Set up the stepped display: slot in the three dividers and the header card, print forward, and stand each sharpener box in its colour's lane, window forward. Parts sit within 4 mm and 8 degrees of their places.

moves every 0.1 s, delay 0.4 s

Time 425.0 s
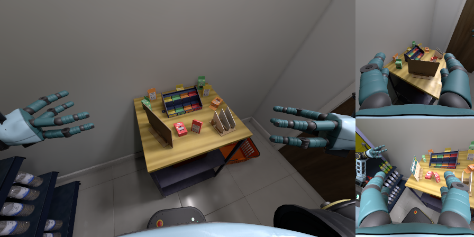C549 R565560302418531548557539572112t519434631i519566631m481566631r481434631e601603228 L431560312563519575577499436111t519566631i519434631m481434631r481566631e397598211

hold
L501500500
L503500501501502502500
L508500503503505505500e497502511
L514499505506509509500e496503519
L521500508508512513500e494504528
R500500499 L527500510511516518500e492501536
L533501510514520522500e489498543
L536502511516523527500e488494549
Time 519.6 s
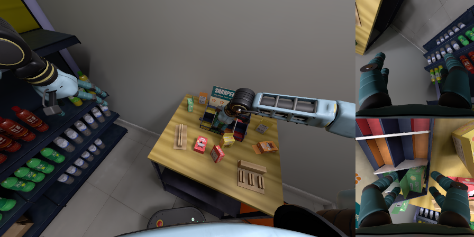C549 R554622352496593536456530415063t518461631i519540631m481540631r481460631e614551286 L423569327493594533405504469111t519566631i519434631m481434631r481566631e380551259

R519466488
R532465484498500501500
R545469480496501502500
R557476480491503503500
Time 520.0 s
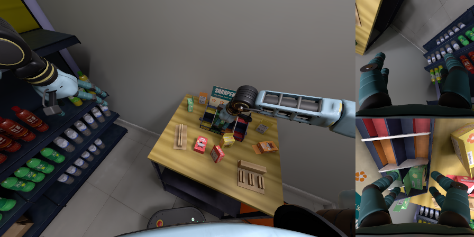C549 R555618352496593536456530415063t518461631i519540631m481540631r481460631e615550285 L423569327493594533405504469111t519566631i519434631m481434631r481566631e380551259

R566484482487505503500
R572490489482507504500
R575495496479509505500
R574500504476510505500e496496509
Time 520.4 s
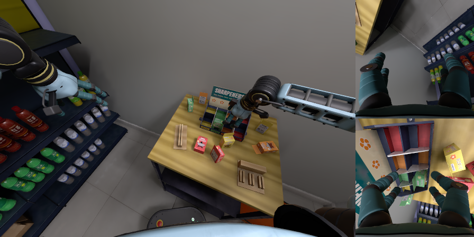C549 R565607347495594534455528415063t518460631i519540631m481540631r481460631e621549276 L423569327494594533405504469111t519566631i519434631m481434631r481566631e380551259

R573506512476510504500e489493525
R565510517477509503500
R555513518480508502500
R541512516485506501500
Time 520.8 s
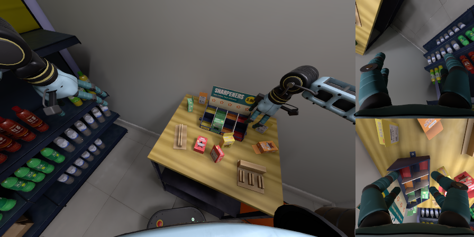C549 R591604344491599512446506416063t518460631i519540631m481540631r481460631e625549266 L423569327493594534405504469111t519566631i519434631m481434631r481566631e380551259

R526510511490505500500
R514507506
R506504502
R502501500499500499500
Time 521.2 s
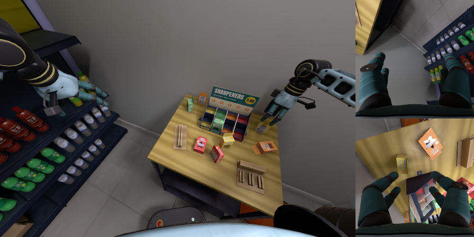C549 R610608349487599489439483422063t518460631i519540631m481540631r481460631e619548278 L423569327493594533405504469111t519566631i519434631m481434631r481566631e379551259

hold
hold
hold
hold
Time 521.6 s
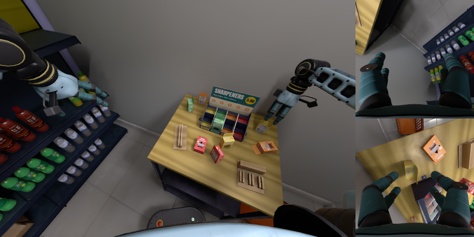C549 R614610351487598485437480425063t518460631i519540631m481540631r481460631e616548283 L423569327493594534405504469111t519566631i519434631m481434631r481566631e379551259

hold
R500504499t500505500i500496500m500496500r500505500
R500509499
R499518500t500505500i500495500m500495500r500505500
R499524500t500505500i500495500m500495500r500505500
R499527499t500505500i500495500m500495500r500505500
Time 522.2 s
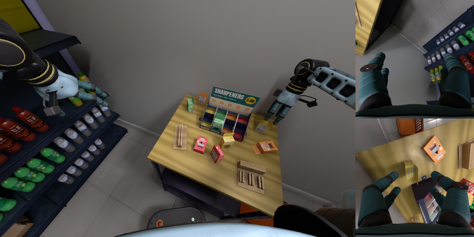C549 R614610351487598484438480425063t518460631i519540631m481540631r481460631e616548283 L423569327493594533405504469111t519566631i519434631m481434631r481566631e379551259

R499526499t500505500i500495500m500495500r500505500
R499519499t500505500i500495500m500495500r500505500
R500513499t500505500i500494500m500494500r500505500
Rt500505500i500494500m500494500r500505500
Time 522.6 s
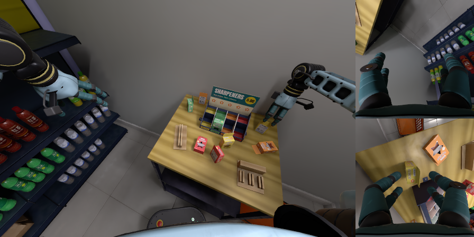C549 R614616351487598484438479425051t518467631i519534631m481534631r481466631e615551285 L423569327493594533405504469111t519566631i519434631m481434631r481566631e379551259

Rt500505500i500494500m500494500r500505500
Rt500505500i500494500m500494500r500506500
Rt500505500i500494500m500494500r500506500
Rt500505500i500494500m500494500r500506500
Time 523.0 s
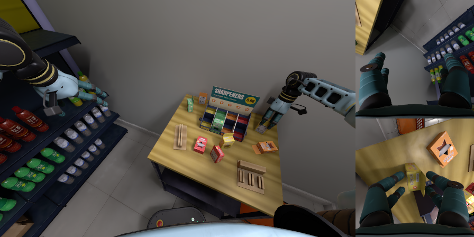C549 R614623351487598484438479425039t518474631i519528632m481528632r481472631e615552285 L423569327493594533405504469111t519566631i519434631m481434631r481566631e379551259

Rt501500500i500499500m500494500r500506500
Rt500502499i500495498m500495498r500504498
Rt500503499i500494498r500504498
hold
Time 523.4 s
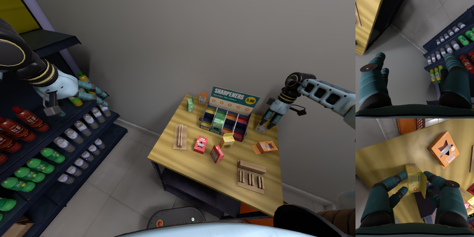C549 R614623351487598484438480425028t518479631i519523632m481522632r481477631e615552285 L423569327493594533405504469111t519566631i519434631m481434631r481566631e379551259

Ri500496499
Rm500497499
hold
R498499498
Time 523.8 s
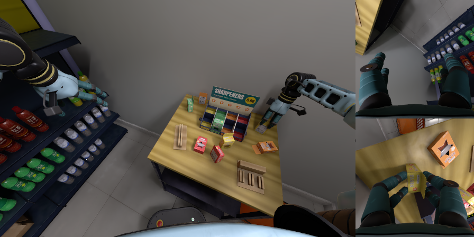C549 R614623351487598484438480425026t519479631i519521631m481521631r481479631e615552285 L423569327493594533405504469111t519566631i519434631m481434631r481566631e379551259

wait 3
R499496499
R499492499500499500500
R499482499500498500500
R498473498501496500500
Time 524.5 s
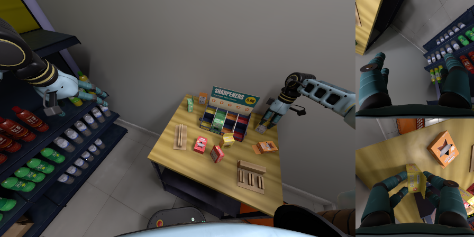C549 R614623351487598484438480425026t519479631i519521631m481521631r481479631e615552285 L423569327493594533405504469111t519566631i519434631m481434631r481566631e379551259

R495465496502491501500
R491460493504485501500
R484461489505476502500
R478465486506469502500
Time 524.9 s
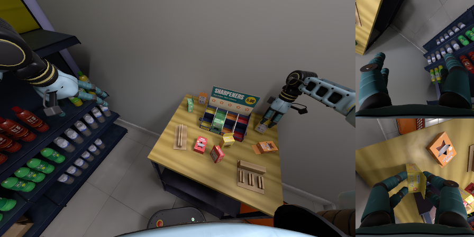C549 R614620351487598484438480424026t519479631i519521631m481521631r481479631e615552285 L423569327493594533405504469111t519566631i519434631m481434631r481566631e379551259

R473470483507464503500
R470474483507462503500
R468477483507461502500
R466479484507461502500
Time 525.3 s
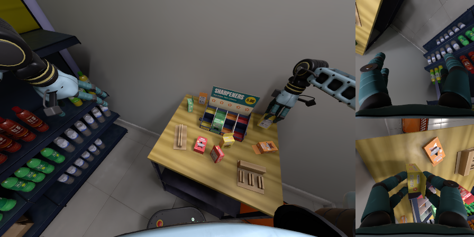C549 R609607349489599487458484411026t519479631i519521631m481521631r481479631e619548279 L423569327493594533405504469111t519566631i519434631m481434631r481566631e379551259

R465480485506461501500
R464481487506461501500e501495496
R462482488506461501500e499493501
R461482490506460501500
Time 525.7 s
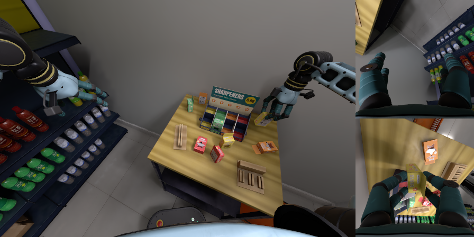C549 R601600344492599491495490401026t519479631i519521631m481521631r481479631e621547275 L423569327493594533405504469111t519566631i519434631m481434631r481566631e379551259

R460482492505459500500
R459483494505459499500
R459484496505459499500
R458485499505459498500
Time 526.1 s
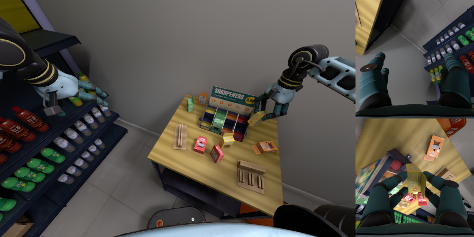C549 R589593340494600495538497408026t519479631i519521631m481521631r481479631e622546273 L423569327493594533405504469111t519566631i519434631m481434631r481566631e380551259

R459487502505459498500
R458488505505460498500
R459491508504460497500e481489526
R459493512504459497500e478487527
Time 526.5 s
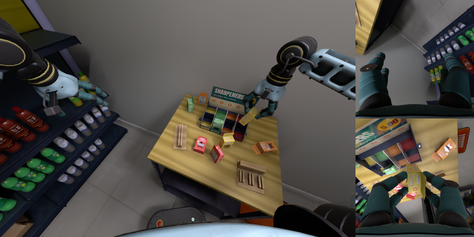C549 R574588339498600500580502440026t519479631i519521631m481521631r481479631e620543277 L423569327493594533405504469111t519566631i519434631m481434631r481566631e380551259

R461497515504459496500e476490528
R462500518504459496500e474493528
R465506521503460495500
R468512522503460495500
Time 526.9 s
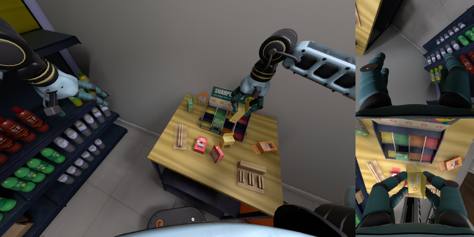C549 R562585341500600503597501476026t519479631i519521631m481521631r481479631e616541283 L423569327493594533405504469111t519566631i519434631m481434631r481566631e380551259

R473519523503460494500
R477524521503460494500
R483527518503462494500
R488529515502464494500
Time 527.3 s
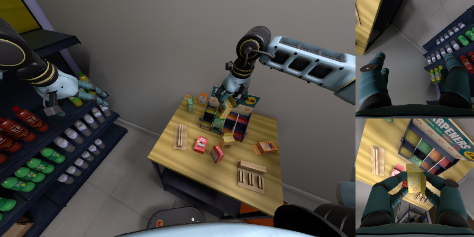C549 R550585347503600507597495523026t519479631i519521631m481521631r481479631e608538292 L423569327493594533405504469111t519566631i519434631m481434631r481566631e380551259

R492528511502469495500
R495526507502473495500
R498522504501478496500
R499519502501481496500
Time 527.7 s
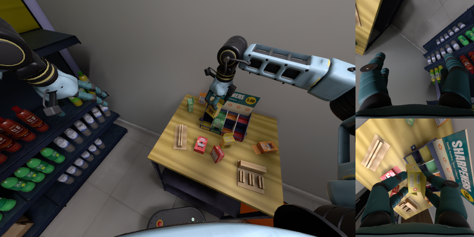C549 R543593354506599512577488562026t519479631i519521631m481521631r481479631e600540299 L423569327493594533405504469111t519566631i519434631m481434631r481566631e380551259

R500516501501485497500
R500514500501487498500
R500510500501491498500
R500507499500493499500
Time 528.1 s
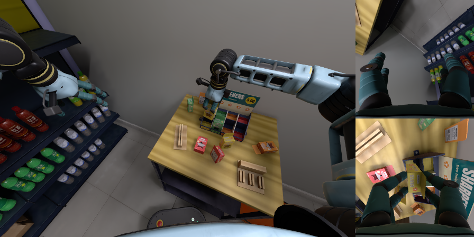C549 R541601357507599515554483583026t519479631i519521631m481521631r481479631e597543301 L423569327493594533405504469111t519566631i519434631m481434631r481566631e380551259

hold
hold
hold
hold
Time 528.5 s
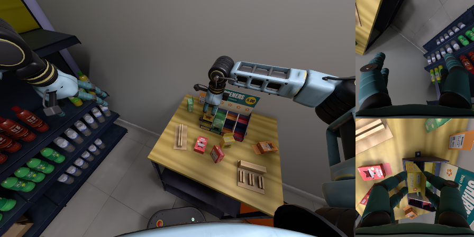C549 R541606358508598517540481590026t519479631i519521631m481521631r481479631e597545302 L423569327493594533405504469111t519566631i519434631m481434631r481566631e380551259

hold
hold
R502499499
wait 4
R500501499
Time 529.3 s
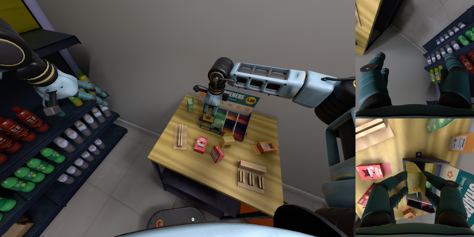C549 R541606358508598517539482590026t519479631i519521631m481521631r481479631e597545302 L423569327493594533405504469111t519566631i519434631m481434631r481566631e380551259

R500503499501499500500e500499500
R500508499501499501500
R501514499501498501500
R501521499
R501526499
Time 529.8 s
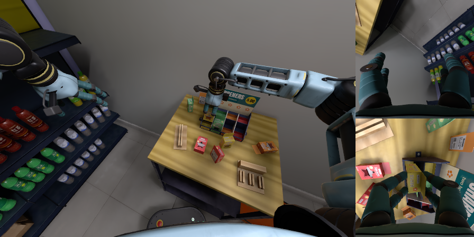C549 R541607358508598517539481590026t519479631i519521631m481521631r481479631e597545302 L423569327493594533405504469111t519566631i519434631m481434631r481566631e380551259

R501526499
R500523499
R500518499
R501514499
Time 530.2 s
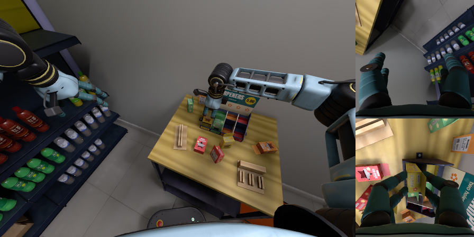C549 R541613358506598518538481591026t519479631i519521631m481521631r481479631e597547302 L423569327493594533405504469111t519566631i519434631m481434631r481566631e380551259

R501510499
R501507499
hold
hold
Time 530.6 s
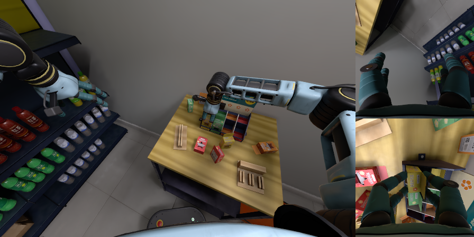C549 R541620358507598518537481591026t519479631i519521631m481521631r481479631e597550302 L423569327493594533405504469111t519566631i519434631m481434631r481566631e380551258

hold
Rt500502499i501497499r501503499 L504503499500502501500t500494500i500506500m500506500r500494500
R500500499t500501500i500499500m500499500r500501500 L508508500500505503500t500488500i500512500m500512500r500488500
Rt500499500i500501500m500501500r500499500 L515516502499510507500t500488500i500512500m500512500r500488500
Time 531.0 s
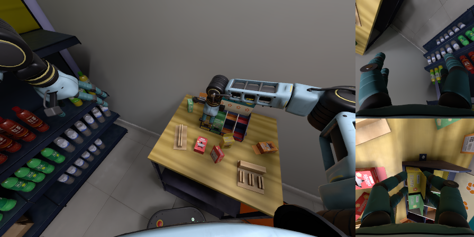C549 R541622358506598518538481591026t519479631i519521631m481521631r481479631e597551302 L423569327493594533405504469111t519566631i519434631m481434631r481566631e380551259

Rt500497500i500503500m500503500r500497500 L522525503498515510500t500489500i500511500m500511500r500489500
Rt500495500i500505500m500505500r500495500 L530535504497520514500t500489500i500511500m500511500r500489500
Rt500491500i500508500m500509500r500492500 L535542505496524516500t500489500i500511500m500511500r500489500
R501496499t500493500m500506500r500494500 L537548505495527518500t500500499i500501500m500501500r500499500
R502491499t500496500i500504500 L536550505495528518500t500498500i500504500m500504500r500496500
